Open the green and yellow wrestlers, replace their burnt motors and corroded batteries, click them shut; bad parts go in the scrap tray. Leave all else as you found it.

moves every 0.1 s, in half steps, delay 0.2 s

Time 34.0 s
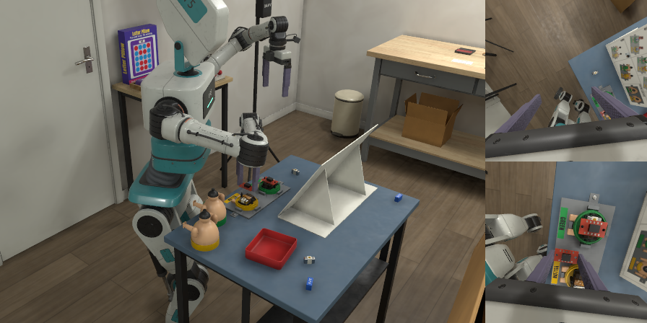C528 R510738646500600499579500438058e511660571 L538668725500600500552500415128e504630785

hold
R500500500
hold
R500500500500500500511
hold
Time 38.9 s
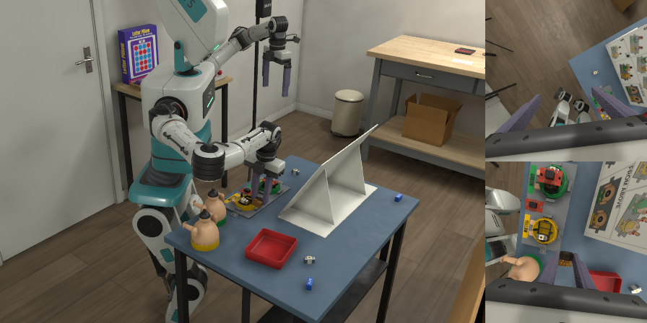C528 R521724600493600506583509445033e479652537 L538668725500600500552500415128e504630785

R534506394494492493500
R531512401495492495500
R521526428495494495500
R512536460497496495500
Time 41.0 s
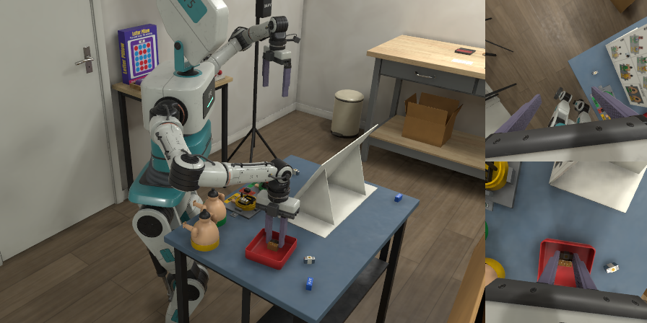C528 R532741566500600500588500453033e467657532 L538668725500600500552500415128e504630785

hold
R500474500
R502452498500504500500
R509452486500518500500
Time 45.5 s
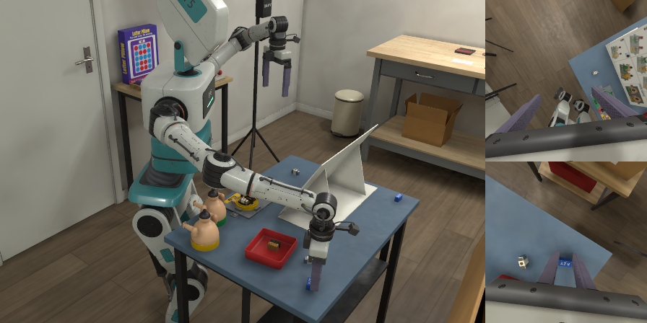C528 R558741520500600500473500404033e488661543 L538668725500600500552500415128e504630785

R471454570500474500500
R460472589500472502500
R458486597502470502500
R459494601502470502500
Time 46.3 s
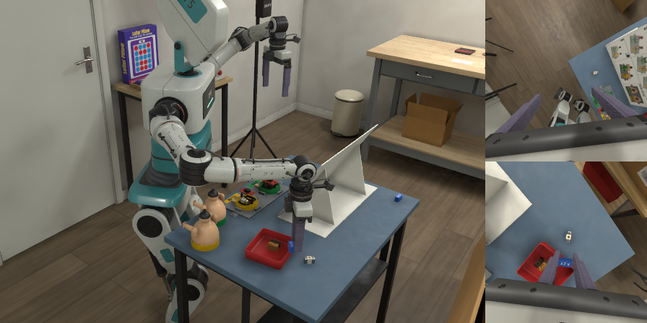C528 R545728550501600499509499400033e472654534 L538668725500600500552500415128e504631784

R460496603500470502500
R459494601500472502500
R459494601502472502500
R459496601502470502500
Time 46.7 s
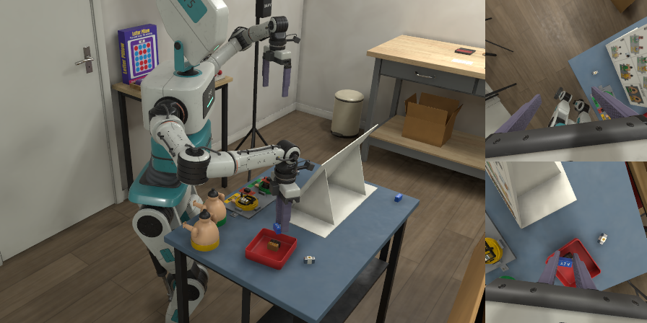C528 R536727572500600499532499405033e472653534 L538668725500600500552500415128e504630785

R459496601502470500500e541496519
R459494601502472500500e549494526
R459494601500472502500e556498532
R459496599500470502500e563498543
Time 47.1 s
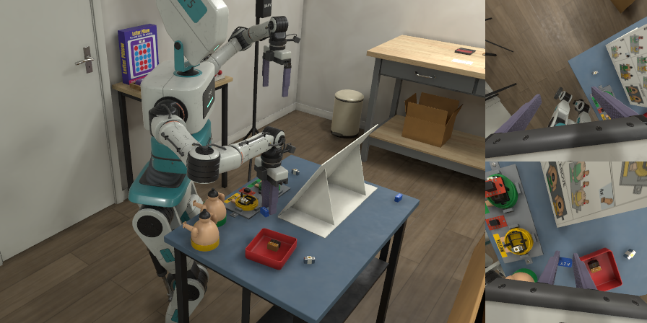C528 R526726595500600500553499415033e479652537 L538668725500600500552500415128e504630785

R461496599502470502500
R464506594502472500500
R467522581502476500500
R480536548502484500500
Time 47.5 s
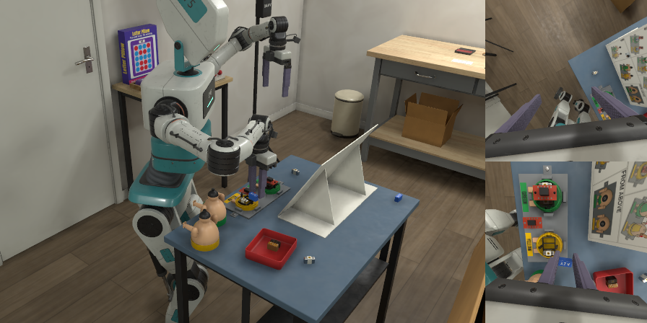C528 R517725617500600499570500429033e493652546 L538668725500600500552500415128e504630785

R495542513
R500530500
hold
hold
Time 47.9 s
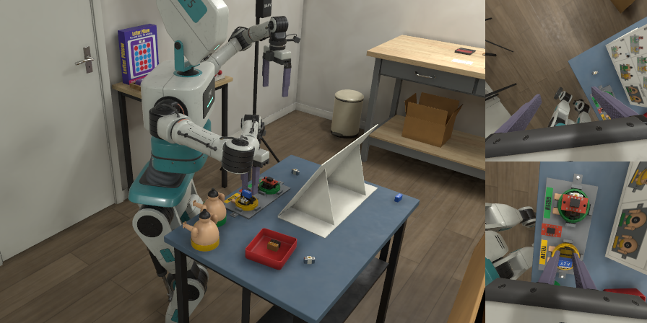C528 R512732628500600500579500438033e501656554 L538668725500600500552500415128e504630785

hold
R500500498
R500502498
R500508498
R500516500
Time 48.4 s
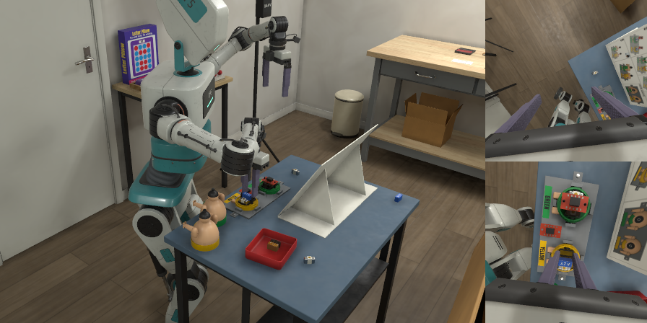C528 R512733628501600500579500438033e500657554 L538668725500600500552500415128e504630785

R500522500
R500526500
R500518500
hold
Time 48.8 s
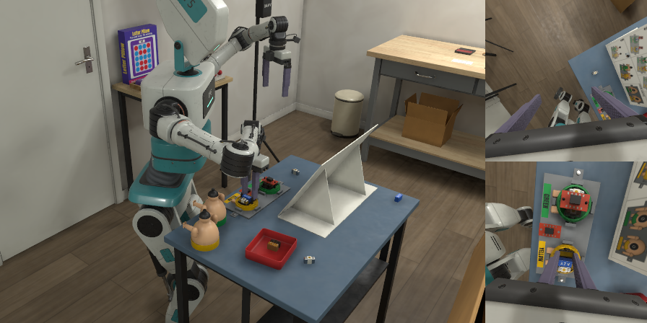C528 R512736628501600500579500438033e500659554 L538668725500600500552500415128e504630785

R500518500500500500500
hold
hold
R500510500
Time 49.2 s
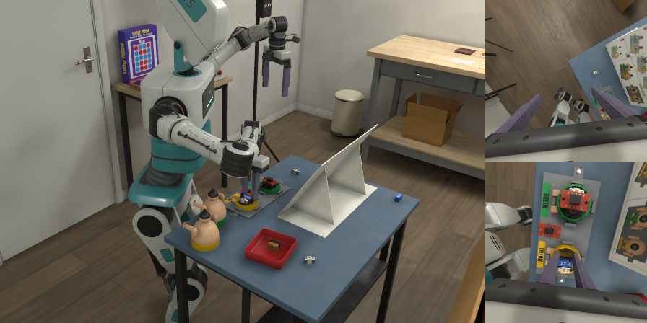C528 R512736628500600500579500438033e501659555 L538668725500600500552500415128e504630785

R502502500500500500510
R502500500500500500509
hold
hold
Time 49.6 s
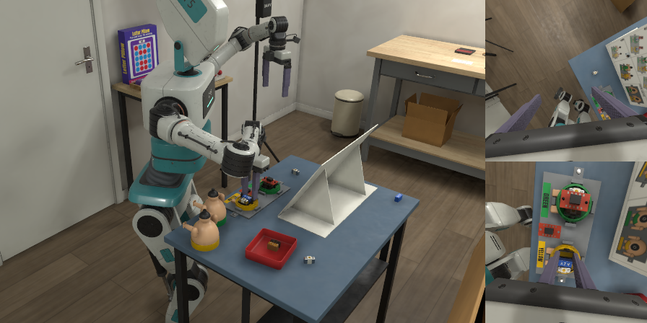C528 R512736628499600499579500438033e501659555 L538668725500600500552500415128e504630785

hold
hold
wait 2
R500476500e499482494
R503454493500498500500e496466493
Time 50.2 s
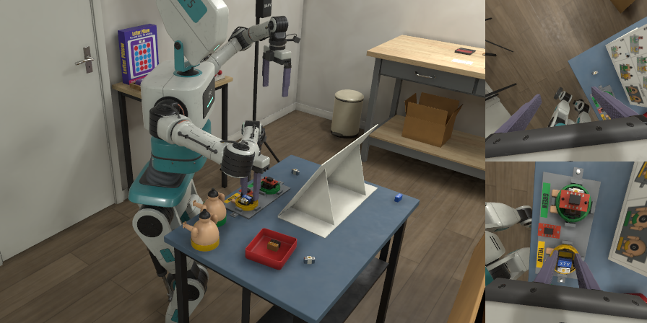C528 R513736628500600500579500438042e501659555 L538668725500600500552500415128e504630785

R517456467500490500500
R535472437500484500500
R545488418500480500500
R546500414500478500500
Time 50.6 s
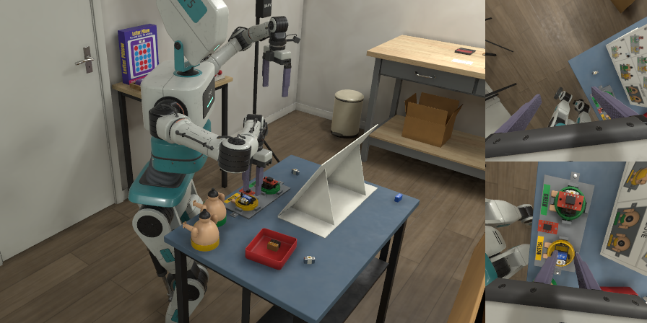C528 R515728623500600500582500442042e498654552 L538668725500600500552500415128e504630785

R548504413500480500500
R548504411500480500500
R548504411498478500500
R548504411498478500500
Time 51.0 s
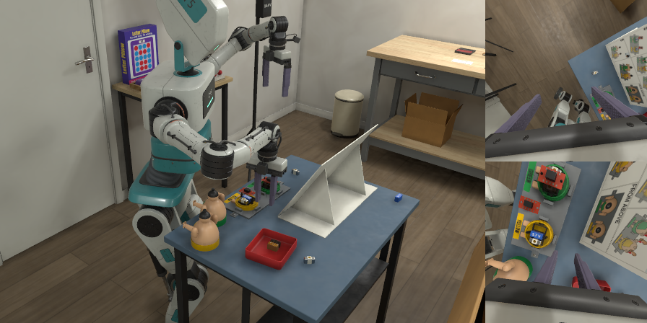C528 R526727604500600501590500455042e487653542 L538668725500600500552500415128e504630785

R548504411500478498500e476494485
R548504413500478498500
R548504413498478498500
R548504411498480498500
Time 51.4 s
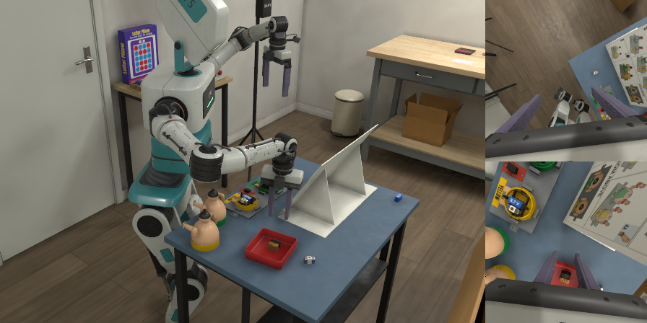C528 R537728584499600501596501471042e480653537 L538668725500600500552500415128e504630785

R548504411500480498500
R548504411500478498500
R548506413498478498500
R546512420498480500500
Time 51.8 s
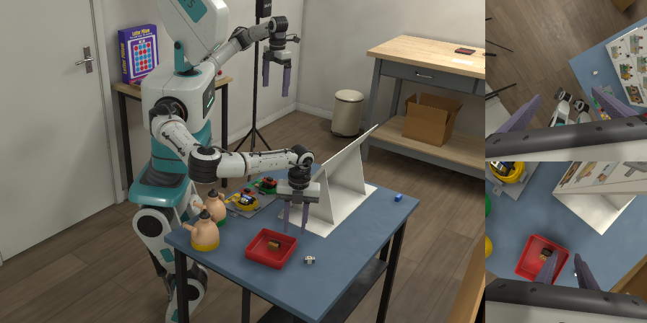C528 R548729565500600501599500487042e478653537 L538668725500600500552500415128e504630785

R534522443498482500500
R519530467498488498500
R509520486e505500503
R503508497500498498500
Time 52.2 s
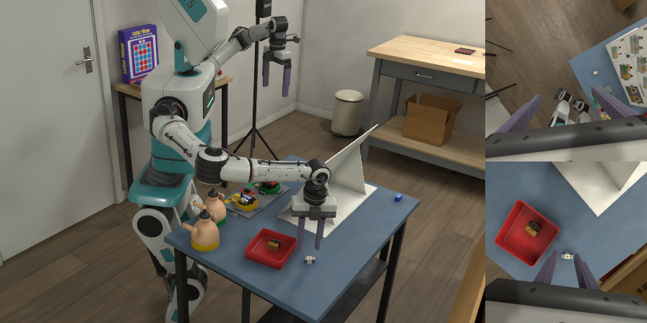C528 R557733550499600501600501501042e483655539 L539668725500600500552500415128e504630785

hold
hold
R500512500500496500500
R498524500500492500500
